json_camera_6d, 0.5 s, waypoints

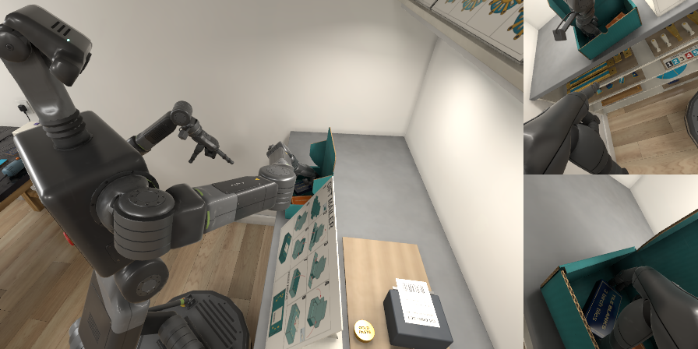R 171 52 1126, 10 84 53, 91 -30 30, 91, tips 15 -6 124, 24 99 125, 6 100 125, -10 40 66, -22 39 59. L -219 -47 1097, -20 77 61, -98 -10 -19, 94, tips 15 17 121, 27 -144 96, 5 -40 64, -10 -38 58, -21 -38 55. Base. Camera 1606, -4 -77 -64
{"right": {"position": [0.171, 0.052, 1.126], "rotation": [-0.412, -0.453, 0.791, 0.906, -0.299, 0.300], "gripper": 0.091, "thumb": [0.015, -0.006, 0.124], "index": [0.024, 0.099, 0.125], "middle": [0.006, 0.100, 0.125], "ring": [-0.010, 0.040, 0.066], "little": [-0.022, 0.039, 0.059]}, "left": {"position": [-0.219, -0.047, 1.097], "rotation": [0.080, 0.632, -0.771, -0.977, -0.104, -0.187], "gripper": 0.094, "thumb": [0.015, 0.017, 0.121], "index": [0.027, -0.144, 0.096], "middle": [0.005, -0.040, 0.064], "ring": [-0.010, -0.038, 0.058], "little": [-0.021, -0.038, 0.055]}, "base": [0.000, 0.000, 0.000]}

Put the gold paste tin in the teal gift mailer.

{"right": {"position": [0.164, -0.009, 1.076], "rotation": [-0.411, -0.455, 0.790, 0.906, -0.301, 0.298], "gripper": 0.062, "thumb": [0.015, 0.006, 0.125], "index": [0.024, 0.088, 0.125], "middle": [0.006, 0.088, 0.125], "ring": [-0.010, 0.040, 0.067], "little": [-0.021, 0.040, 0.060]}, "left": {"position": [-0.219, -0.047, 1.097], "rotation": [0.081, 0.633, -0.770, -0.977, -0.105, -0.188], "gripper": 0.094, "thumb": [0.015, 0.017, 0.121], "index": [0.027, -0.146, 0.094], "middle": [0.005, -0.039, 0.065], "ring": [-0.010, -0.037, 0.059], "little": [-0.020, -0.037, 0.055]}, "base": [0.000, 0.000, 0.000]}
